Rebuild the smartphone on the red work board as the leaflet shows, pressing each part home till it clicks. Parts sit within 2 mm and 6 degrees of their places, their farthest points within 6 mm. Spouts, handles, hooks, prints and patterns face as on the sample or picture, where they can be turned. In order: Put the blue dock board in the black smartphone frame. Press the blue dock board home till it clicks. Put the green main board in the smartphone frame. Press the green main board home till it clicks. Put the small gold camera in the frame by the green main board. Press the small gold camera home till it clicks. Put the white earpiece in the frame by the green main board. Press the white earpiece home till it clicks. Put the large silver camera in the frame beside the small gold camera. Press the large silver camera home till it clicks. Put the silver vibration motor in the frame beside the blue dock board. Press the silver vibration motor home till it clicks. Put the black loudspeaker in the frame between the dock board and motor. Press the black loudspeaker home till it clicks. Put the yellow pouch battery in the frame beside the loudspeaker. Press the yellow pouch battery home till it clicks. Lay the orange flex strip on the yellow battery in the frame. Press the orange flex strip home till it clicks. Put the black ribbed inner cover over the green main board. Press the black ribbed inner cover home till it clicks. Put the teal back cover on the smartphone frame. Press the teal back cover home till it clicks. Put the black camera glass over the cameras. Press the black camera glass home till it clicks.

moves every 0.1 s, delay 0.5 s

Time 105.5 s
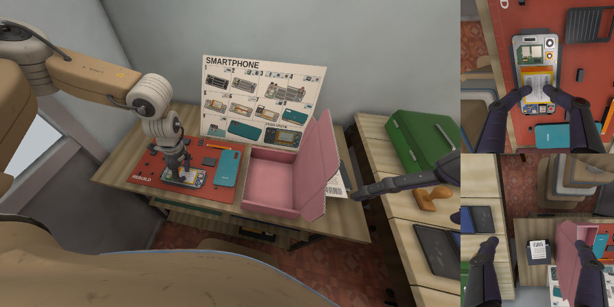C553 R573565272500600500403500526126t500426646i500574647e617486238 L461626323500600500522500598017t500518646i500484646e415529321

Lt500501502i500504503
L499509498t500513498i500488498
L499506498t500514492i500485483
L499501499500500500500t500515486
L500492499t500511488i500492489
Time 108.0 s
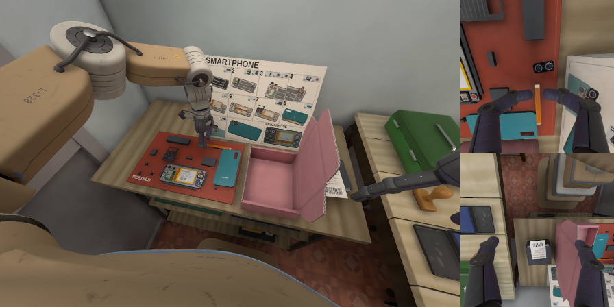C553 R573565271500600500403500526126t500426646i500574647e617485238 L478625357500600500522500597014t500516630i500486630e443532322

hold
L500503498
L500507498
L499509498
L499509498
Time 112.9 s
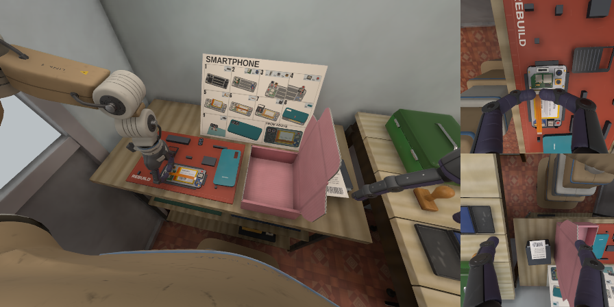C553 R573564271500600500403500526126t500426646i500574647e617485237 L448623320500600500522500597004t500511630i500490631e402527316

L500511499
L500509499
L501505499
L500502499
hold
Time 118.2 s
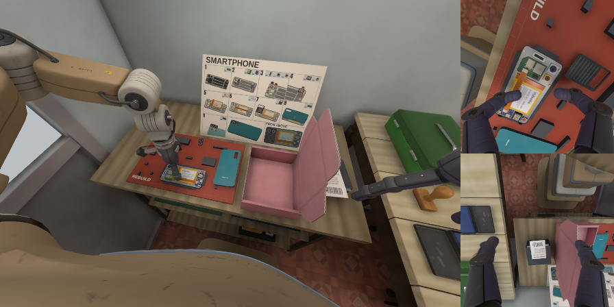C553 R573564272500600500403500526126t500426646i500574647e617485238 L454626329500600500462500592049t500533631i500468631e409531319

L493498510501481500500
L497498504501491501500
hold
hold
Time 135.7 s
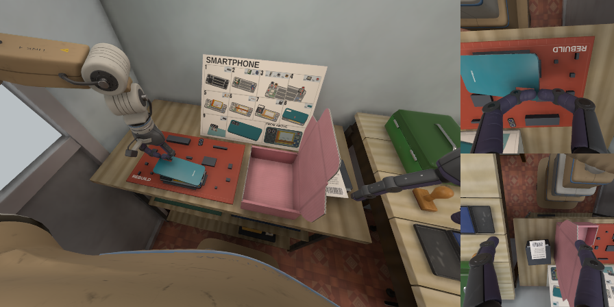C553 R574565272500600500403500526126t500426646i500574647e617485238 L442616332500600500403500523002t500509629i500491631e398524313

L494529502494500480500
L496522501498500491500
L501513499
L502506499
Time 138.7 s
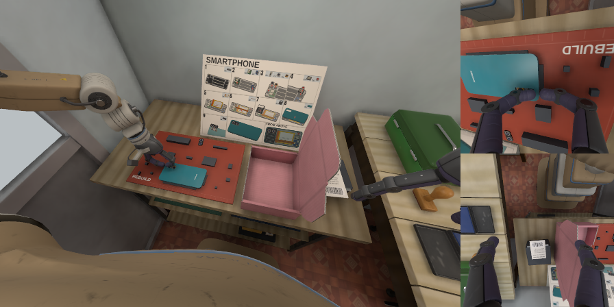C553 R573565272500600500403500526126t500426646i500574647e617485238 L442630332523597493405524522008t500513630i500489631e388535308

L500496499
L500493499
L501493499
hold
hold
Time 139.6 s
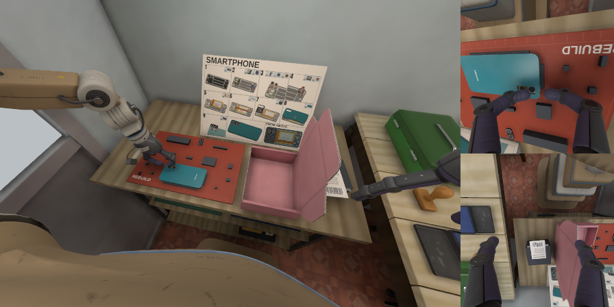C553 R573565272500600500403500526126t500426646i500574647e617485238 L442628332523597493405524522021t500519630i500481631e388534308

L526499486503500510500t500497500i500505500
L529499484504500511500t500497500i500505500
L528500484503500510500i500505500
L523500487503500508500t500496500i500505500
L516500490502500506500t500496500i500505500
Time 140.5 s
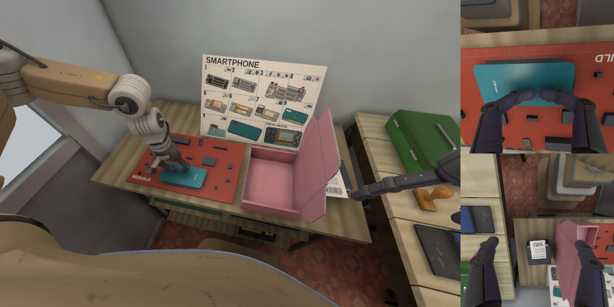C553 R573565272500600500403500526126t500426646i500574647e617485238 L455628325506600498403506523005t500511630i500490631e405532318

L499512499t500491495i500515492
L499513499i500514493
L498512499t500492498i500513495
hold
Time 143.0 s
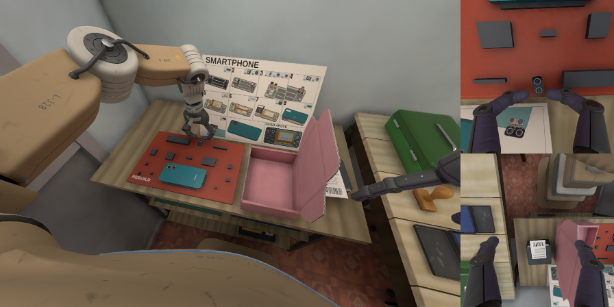C553 R573565271500600500403500526126t500426646i500574647e616485237 L471626363499600494402500522024t500521630i500481631e448534321

hold
L498499497
hold
hold
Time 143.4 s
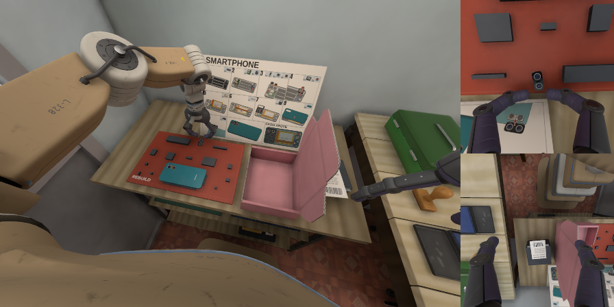C553 R573565271500600500403500526126t500426646i500574647e617485237 L472626365498600495402500522024t500521630i500481631e450535321

hold
L498503498
L498508498
L499511497
L499512497
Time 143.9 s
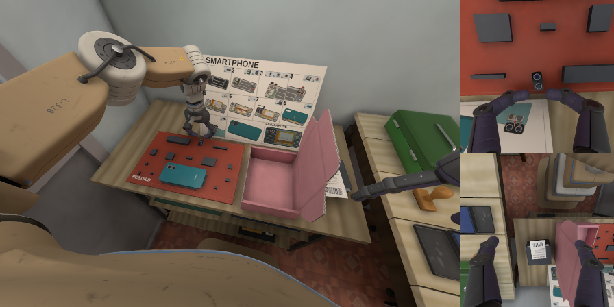C553 R573565271500600500403500526126t500426646i500574647e617485237 L472626365498600495402500522024t500521630i500481631e449535321

L499509498
L499506498
hold
hold
hold
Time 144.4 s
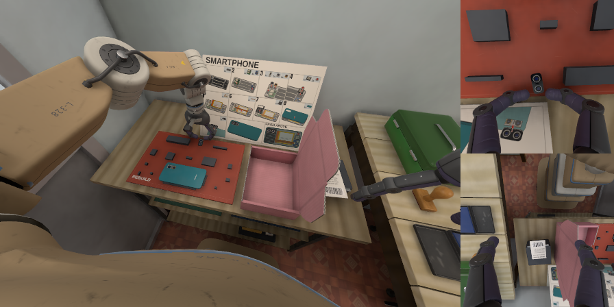C553 R573565271500600500403500526126t500426646i500574647e617485237 L471629364498600495402500522024t500521630i500481631e450538321

Lt500494500i500505500
hold
hold
Lt500497500i500505500
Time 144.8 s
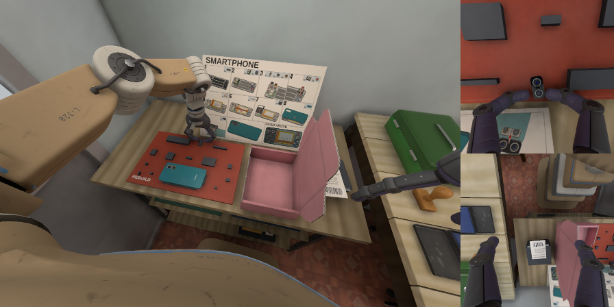C553 R573565271500600500403500526126t500426646i500574647e617485238 L471632365498600495402500522024t500521630i500481630e451540321

Lt500502500i500500501
Lt500500499i500503499
Lt500499498i500504497
hold
L498497498t500497499i500505498
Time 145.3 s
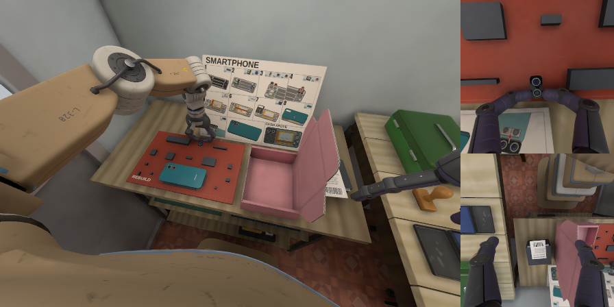C553 R573565271500600500403500526126t500426646i500574647e617485238 L471632365498600495402500522015t500515630i500484630e451540321

L499492498
L499488498i500506499
L499486498t500496498i500507497
L497487495500497500500t500495498i500508497
L494489491500491500500
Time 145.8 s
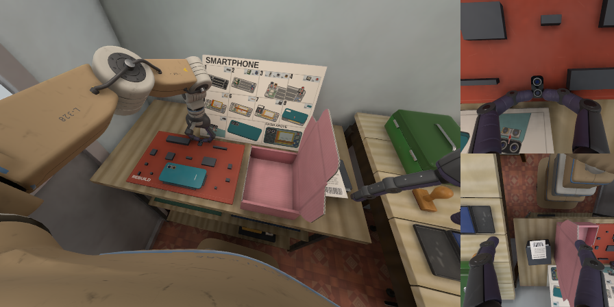C553 R573565271500600500403500526126t500426646i500574647e617485237 L471632365498600495402500522014t500516629i500486629e451540321

L487493483500481500500
L480496475501469500500
L475497469501460500500
L472498465501454500500e446498497
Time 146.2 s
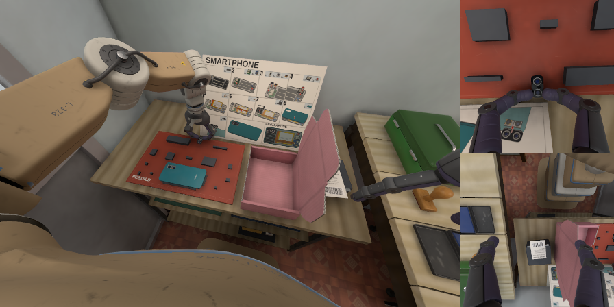C553 R573565271500600500403500526126t500426646i500574647e617485237 L471628365498600495402500521013t500516630i500486630e450537321

L471499463501452500500e450496492
L472499462500451500500e455499489
L473499464499453499500e460500489
L474499466499455499500e464500487
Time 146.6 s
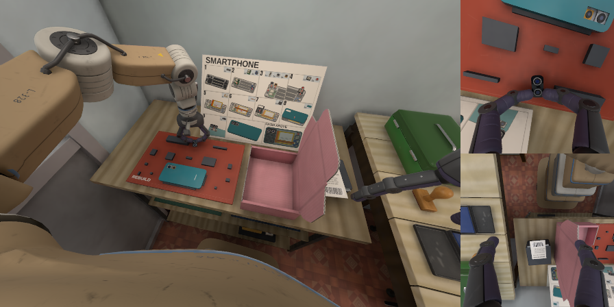C553 R573565271500600500403500526126t500426646i500574647e617485237 L465626357500600496401499486013t500516630i500486631e435534323

L479499472499463500500
L486499480499474500500
L493500489499486500500
L498499495500495500500
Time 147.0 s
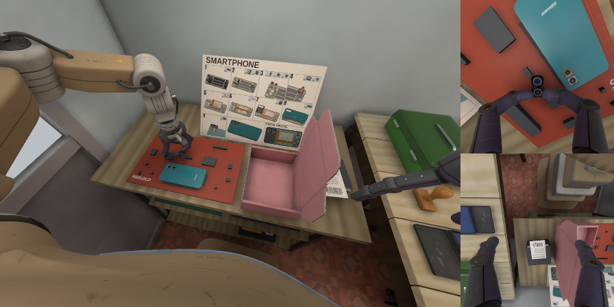C553 R573565271500600500403500526126t500426646i500574647e617486237 L453626342501600499433500425013t500516630i500486631e412533320

L500498498500499500500
L500498499
hold
L500501499
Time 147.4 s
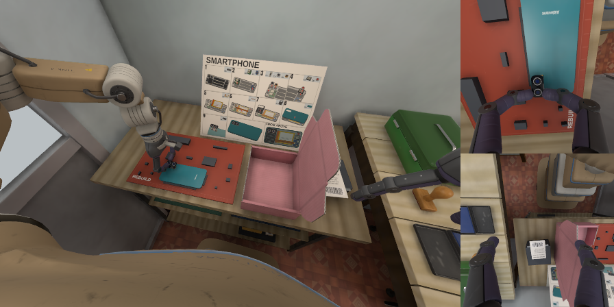C553 R573565272500600500403500526126t500426646i500574647e617485238 L445626332503600499475500403013t500516630i500486631e400534315

L500504498500499500500
L499506498
L499506498
L500504498
hold
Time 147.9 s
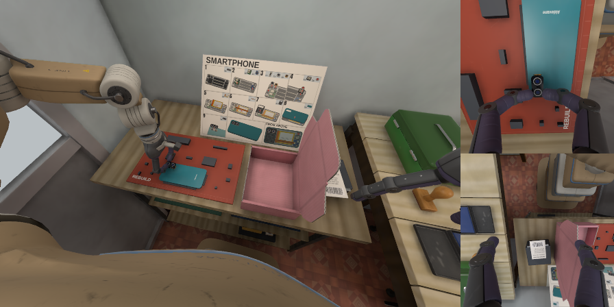C553 R573565272500600500403500526126t500426646i500574647e617485238 L445626332503600499477500403013t500516630i500486631e398534314

hold
L500499499
hold
Lt500497499i500504498
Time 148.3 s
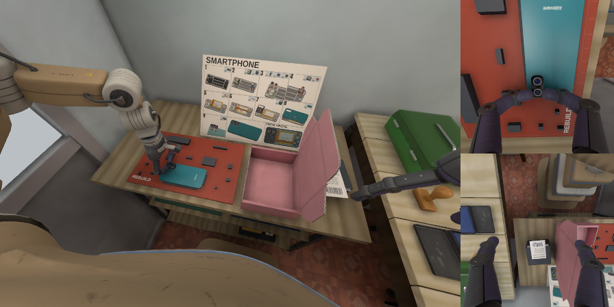C553 R573565272500600500403500526126t500426646i500574647e617485238 L445628332503600499478500402013t500516630i500486631e399535314

Lt500499500i500501500
Lt500502500i500498500
Lt500505500i500496500
Lt500504500i500496500
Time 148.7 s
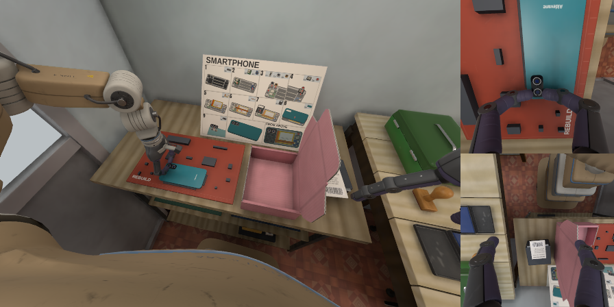C553 R573565271500600500403500526126t500426646i500574647e617485238 L445629332503600499478500402013t500516630i500486631e399536314

Li500496500
Li500498500
hold
L500497499t500499500
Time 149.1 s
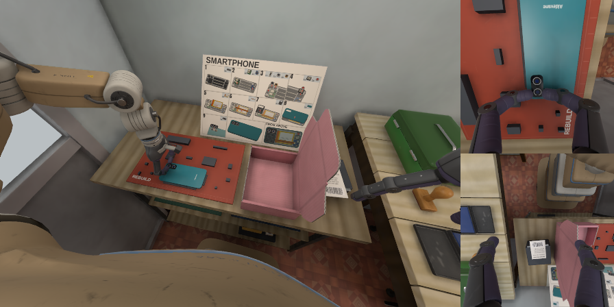C553 R573565272500600500403500526126t500426646i500574647e617485238 L445629332503600499478500402013t500516630i500486631e399536314

L500496499
L500495499
hold
hold
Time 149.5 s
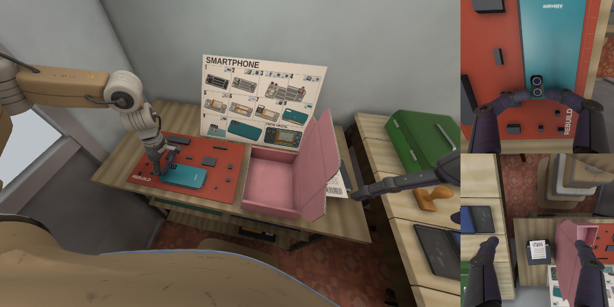C553 R573565272500600500403500526126t500426646i500574647e617485238 L445629332503600499478500402022t500520630i500481631e399536314

hold
hold
hold
L501499499
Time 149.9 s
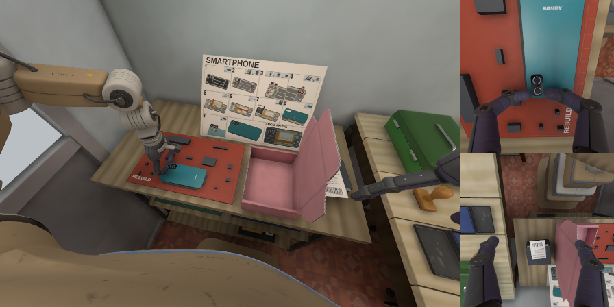C553 R573565272500600500403500526126t500426646i500574647e617485238 L445628332503600499478500402021t500519630i500481631e398535314

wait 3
Lt500495500i500506500
hold
hold
Lt500497500i500506500
Lt500497500i500506500
Lt500497500i500506500
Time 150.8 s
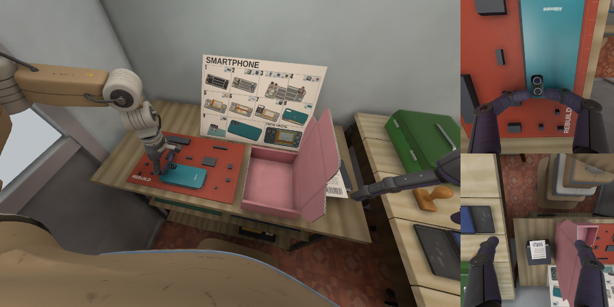C553 R573565272500600500403500526126t500426646i500574647e617485238 L445628332503600499478500402021t500519630i500481631e399535314

Lt500496499i500506499
Lt500496499
L503499499501500501500t500496500
L507499498501500502500t500496500
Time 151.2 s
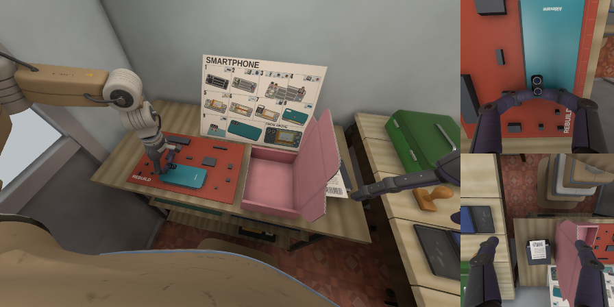C553 R573565272500600500403500526126t500426646i500574647e617485238 L445628332503600499478500402010t500514630i500488631e399535314

L507500498t500501500
L504502498500500501500t500499499i500504498
L501505498t500499498
L500508498t500495497i500509495
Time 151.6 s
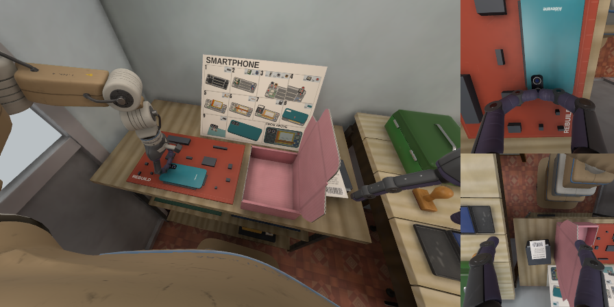C553 R573565272500600500403500526126t500426646i500574647e617485238 L445628332503600499478500402000t500509630i500494631e399535314

L500511499t500492495i500514492
L499513498t500491496i500514492
L499513498i500514494
Lt500492498
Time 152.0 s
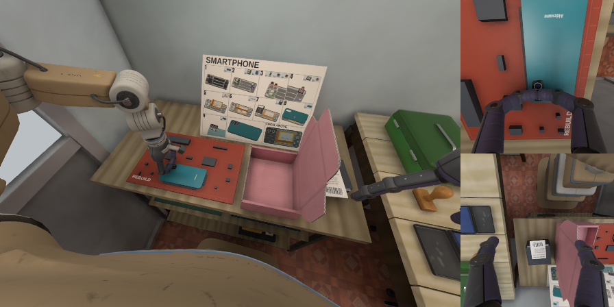C553 R573565272500600500403500526126t500426646i500574647e617485238 L447629332500600500478500402000t500508630i500494631e402536316

hold
hold
L499507498t500495500i500510497
L499502498t500505503i500497501
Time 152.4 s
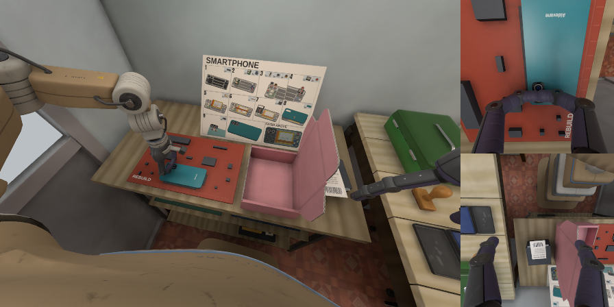C553 R573565272500600500403500526126t500426646i500574647e617486239 L447630332500600500478501402000t500507626i500496627e402537317

L499496498t500517504i500481504
L499491497t500521504i500476503
L499489493t500521504
L498488490t500509502
Re500501502 L497480487t500502500i500496500e496485497
L498467485e497469496
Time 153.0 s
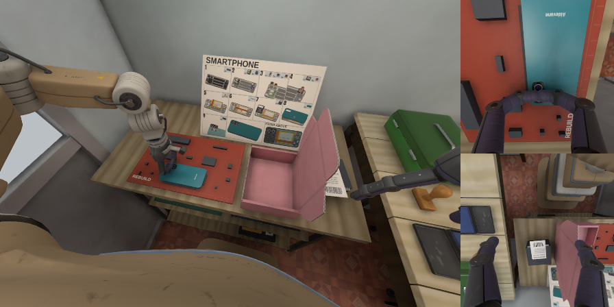C553 R574565272500600500403500526126t500426646i500574647e617486238 L447630332500600500478500402000t500508627i500496627e402537317

L498444487t500498498e496450491
L498431489t500499499e496442485
L498450492e499458487
L499481496e503486496
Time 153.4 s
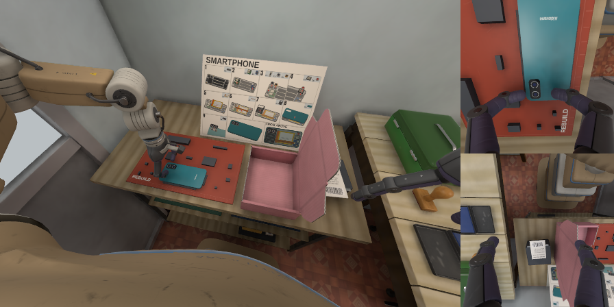C553 R573565271500600500403500526126t500426646i500574647e617485238 L447626330500600500478500402041t500531632i500474630e400535315

Le503499501
hold
hold
hold
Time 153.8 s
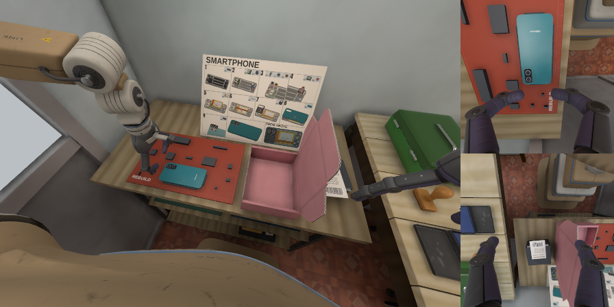C553 R573565271500600500403500526126t500426646i500574647e617485238 L446605325501600501478501402040t500529630i500472630e397516311

hold
hold
hold
hold
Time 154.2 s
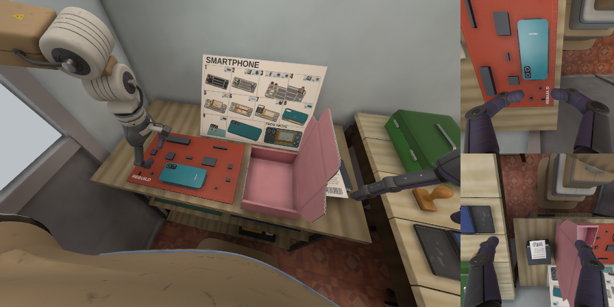C553 R574565272500600500403500526126t500426646i500574647e617485238 L445601324500600500478500402040t500529630i500472630e397512310

hold
hold
hold
hold
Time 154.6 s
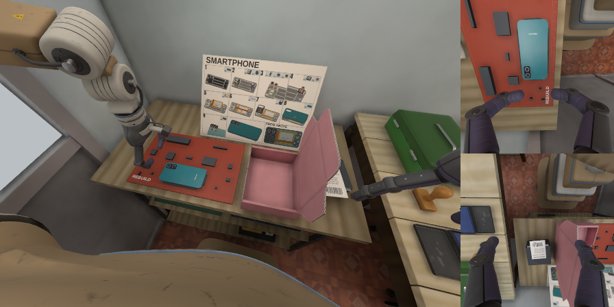C553 R573565272500600500403500526126t500426646i500574647e617485238 L445601324500600500478500402040t500529630i500472630e397512310

hold
hold
hold
hold
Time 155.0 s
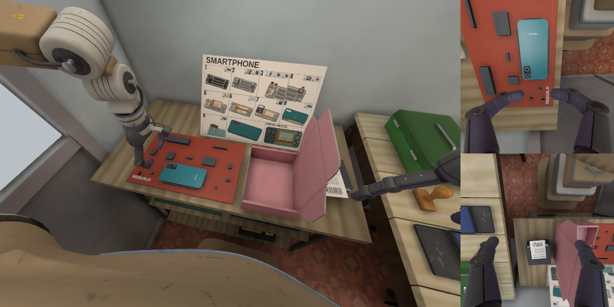C553 R573565272500600500403500526126t500426646i500574647e617485238 L445601324500600500478500402040t500529630i500472630e397512310

hold
hold
hold
hold
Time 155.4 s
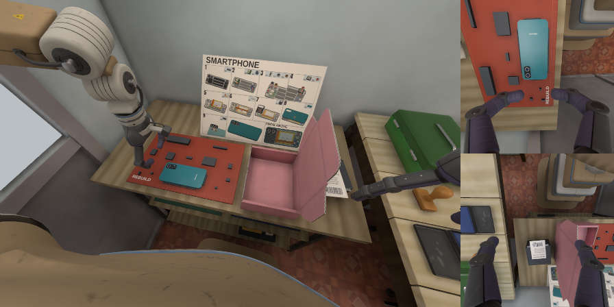C553 R573565272500600500403500526126t500426646i500574647e617485238 L445601324500600500478500402040t500529630i500472630e397512310

done
